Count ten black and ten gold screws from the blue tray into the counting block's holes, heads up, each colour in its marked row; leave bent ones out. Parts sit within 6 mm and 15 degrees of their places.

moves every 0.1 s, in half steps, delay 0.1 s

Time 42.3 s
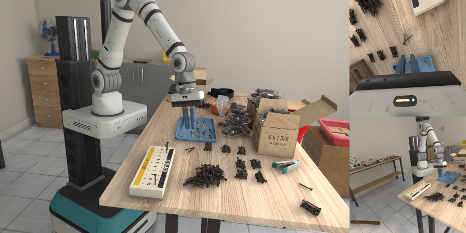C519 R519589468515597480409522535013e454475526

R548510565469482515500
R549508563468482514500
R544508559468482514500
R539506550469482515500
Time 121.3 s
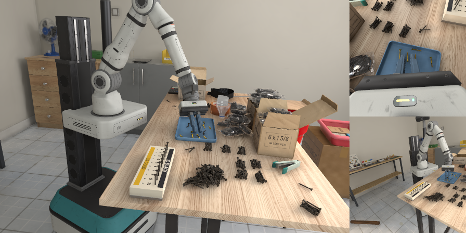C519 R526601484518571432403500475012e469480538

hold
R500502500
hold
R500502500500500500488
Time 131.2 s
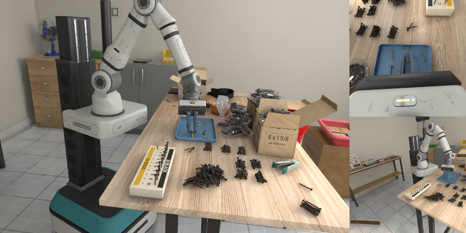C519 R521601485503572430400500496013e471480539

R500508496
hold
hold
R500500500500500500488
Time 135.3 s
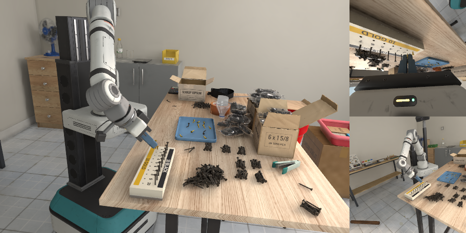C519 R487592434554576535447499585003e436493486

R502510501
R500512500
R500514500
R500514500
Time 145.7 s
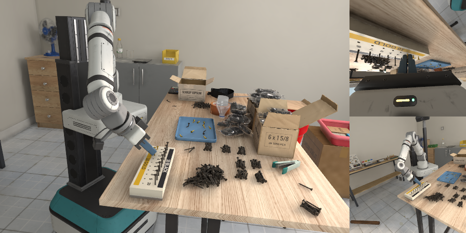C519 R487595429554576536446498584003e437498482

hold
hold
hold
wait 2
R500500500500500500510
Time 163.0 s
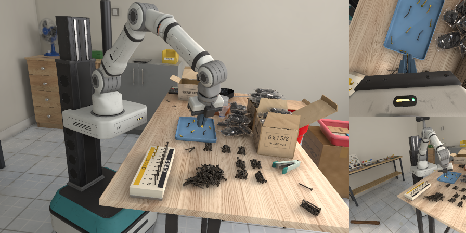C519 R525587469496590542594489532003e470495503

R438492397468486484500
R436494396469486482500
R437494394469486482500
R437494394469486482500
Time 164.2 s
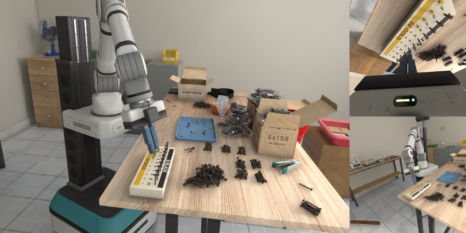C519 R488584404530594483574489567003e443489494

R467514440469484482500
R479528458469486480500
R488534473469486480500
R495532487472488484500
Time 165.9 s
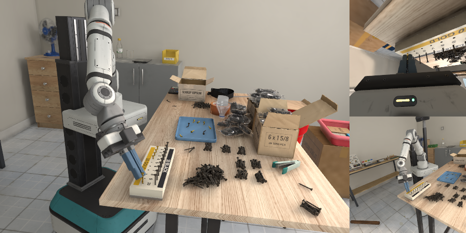C519 R482595392551576460561500579003e435493487

hold
hold
hold
R500500500501498498510
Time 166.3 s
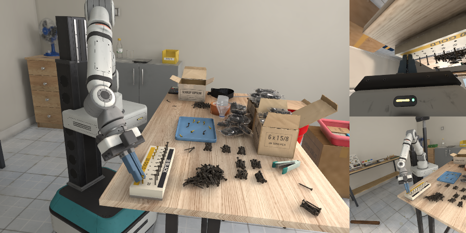C519 R482596392551576460561500579003e435493486

hold
R500500500500500500500
hold
R499496502502502501500
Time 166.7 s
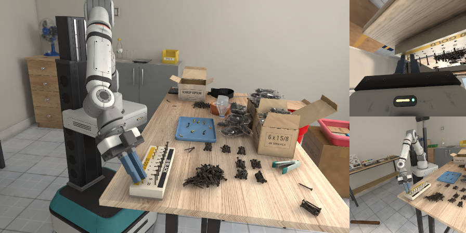C519 R482597392552576460561500579013e435494486

R494486504506504501500
R489470510512508503500
R487456520522514505500
R488448532529520508500
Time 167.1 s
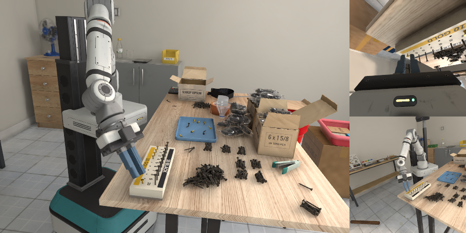C519 R480593394549579463564496577013e435492487

R497460547533522510500
R510474561535524509500
R525492577535524509500
R534502587535524509500
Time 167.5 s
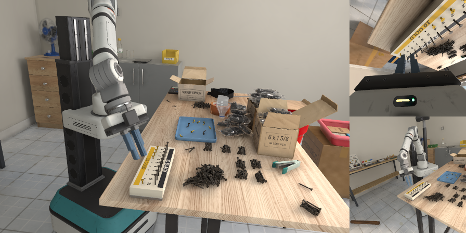C519 R481585404539588475576484563013e436486494

R542508595534524508500
R543510597534524508500
R544508600534524508500
R544508600534524508500
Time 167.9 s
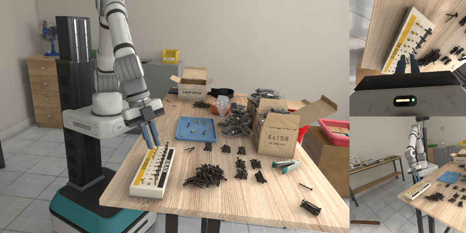C519 R489587423531595490586476545013e440483501

R544508598534522506500
R544510598536522507500
R545510596536524507500
R544508598534524508500
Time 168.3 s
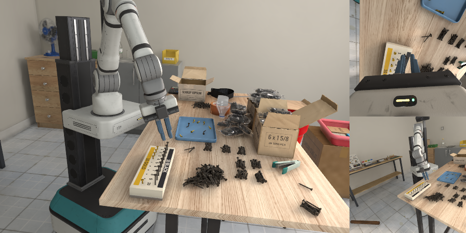C519 R498589444526596509593473523013e445481506

R543508597534522508500
R543508595534522508500
R543510595534522506500
R543508595534524506500
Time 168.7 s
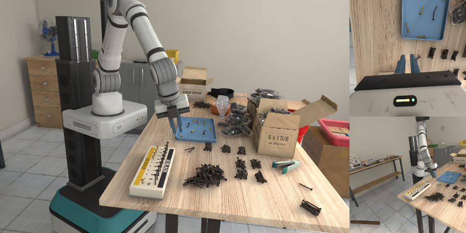C519 R507591464523594527597476501013e450481509

R542506588534524506500
R537506580534522508500
R533506565534522506500
R525506552534522506500
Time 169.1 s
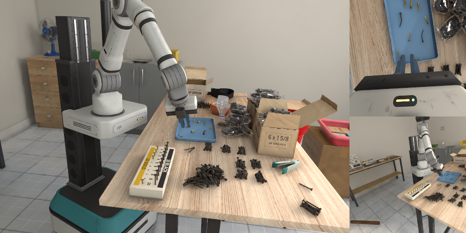C519 R515592481523586545597484480013e455482510

R518512534534524506500
R511516520532522507500
R506514507528518506500
R502510501520514504500
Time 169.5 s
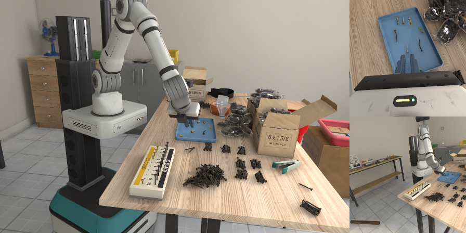C519 R518595488528576559593495462013e459486506

R501506498512508503500
hold
hold
hold
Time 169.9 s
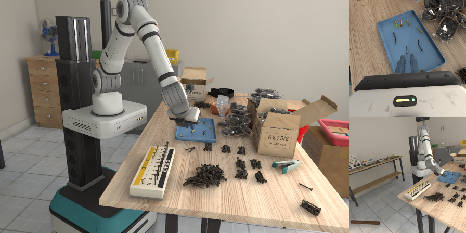C519 R519596488529571564591500458013e460489502

R501504507
R505508518
R509514528
R512518533
R512522532
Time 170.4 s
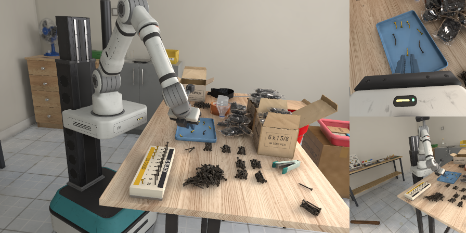C519 R519597491530571564591500458013e461489503

R512522527
R508518517
R505512509
R501508503
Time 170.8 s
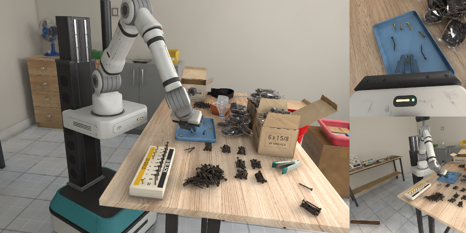C519 R522602496529571563591500458013e464490504

hold
hold
R500500500500500500488
hold
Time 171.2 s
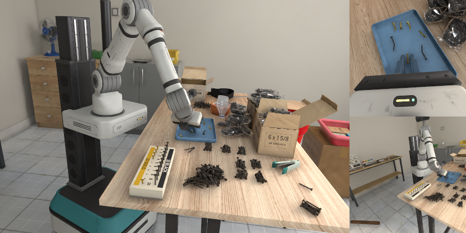C519 R522603497529571563591500458013e464490504

hold
hold
hold
hold
R500484500495498498500
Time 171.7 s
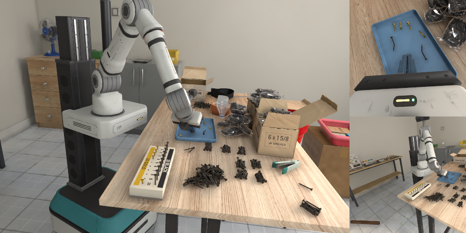C519 R522603497529571564591500458003e464491504

R498466499488492497500
R495446498478484495500
R492438488470480493500
R485442469466478492500
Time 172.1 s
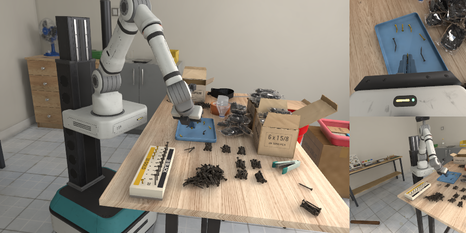C519 R522597496528576559593495463003e461486509

R477456448466478492500
R469474427468476493500
R462484411468476493500
R458492401466478492500
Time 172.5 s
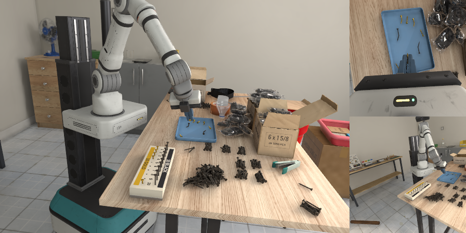C519 R517588487524586544597482481003e454480515

R457496398466478492500
R457496398466478494500
R458496396466478494500
R457496394466478492500
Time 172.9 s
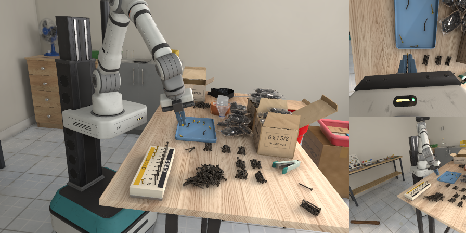C519 R509586466524593527597475502003e450479512

R457496394466476492500
R456496396466476492500
R458494396466478492500
R459494395466478492500
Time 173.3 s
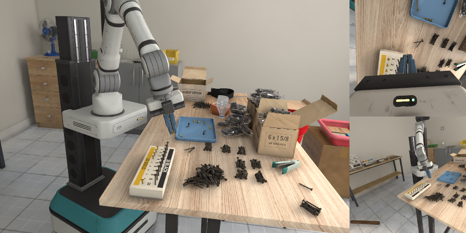C519 R500585444526596509593472525003e446480508

R459494395466478492500
R459496395465478491500
R458496396465478491500
R462496403465478491500
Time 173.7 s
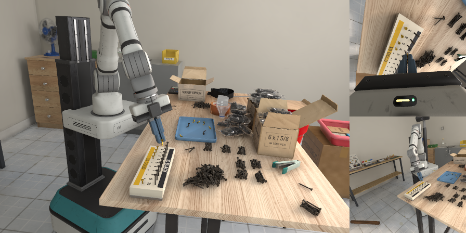C519 R492584423532594491585475545003e442483502

R465498410466478492500
R471504426466478492500
R478514440466476492500
R487526459465476491500
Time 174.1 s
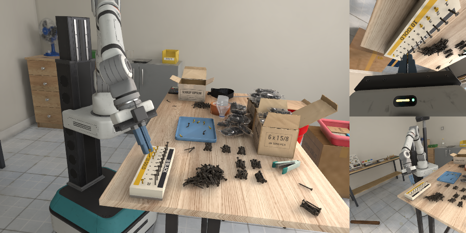C519 R485584404540588475575483563003e437486495

R492534473467478490500
R495534487471482492500
R496524494478486495500
R498512499486490498500
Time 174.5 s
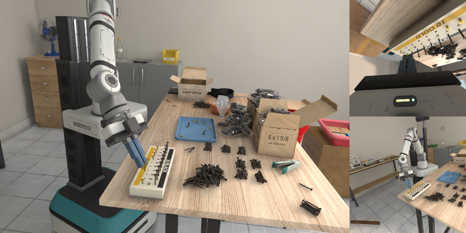C519 R483590398550579464564494577003e435489491

hold
hold
hold
R502502501
R502504501
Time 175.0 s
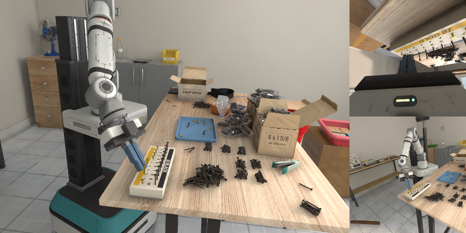C519 R482592398552576461561499579003e434489490

R502508501
R500510500
R500514500
R500514500
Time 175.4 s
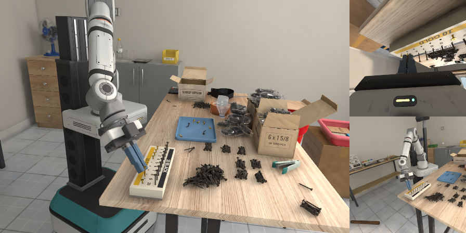C519 R483594398552576461561499580003e435490490

R500512500
R500510500
hold
hold
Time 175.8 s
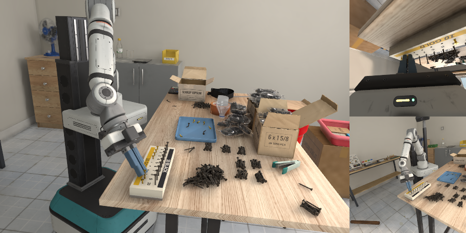C519 R483596398552576461561499579003e435491489

R500500500
hold
hold
R500500500499500502510
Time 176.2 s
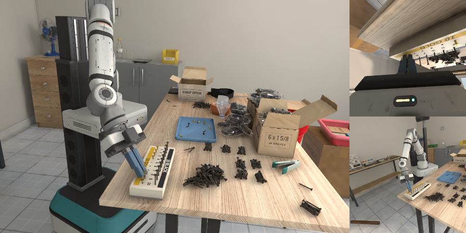C519 R483597398552576461561499579003e435491488

hold
hold
hold
R499494502
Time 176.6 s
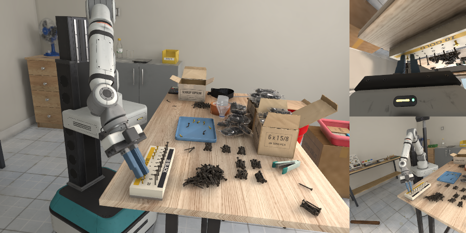C519 R483597398552576461561500579013e435491488

R496480505
R489464510504502502500
R485448515510506511500
R484444521515510520500
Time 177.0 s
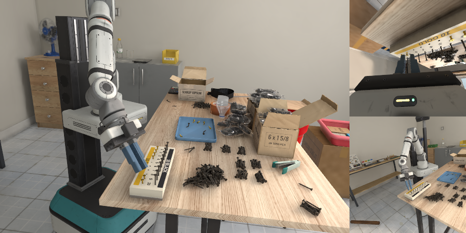C519 R481592399551577462561499579013e434489491

R491450531520512524500
R499466541522514525500
R513486554522516525500
R527502568522516525500
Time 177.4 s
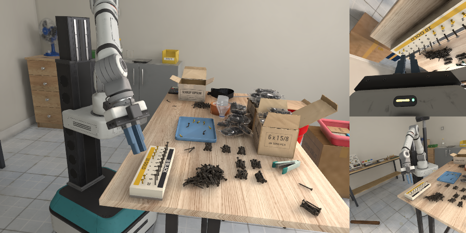C519 R480583406534589469568499573013e436483499

R535508581522516525500
R537510586523516523500
R539510589523518521500
R541512590524518519500
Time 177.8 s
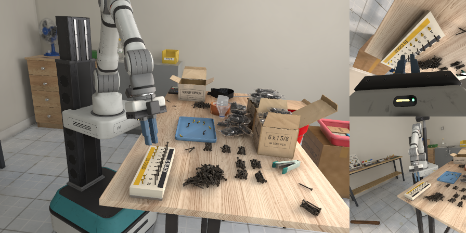C519 R487584422516597481576500565013e442481505

R541510590526516520500
R541510590527516518500
R541510590527516518500
R543512591528518516500
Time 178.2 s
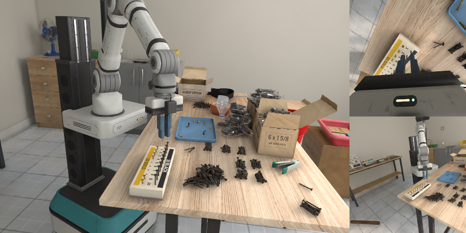C519 R496586441501600497583501556013e449481509

R542512588530518515500
R542512588531516514500
R540508583531516514500
R538508578531516514500
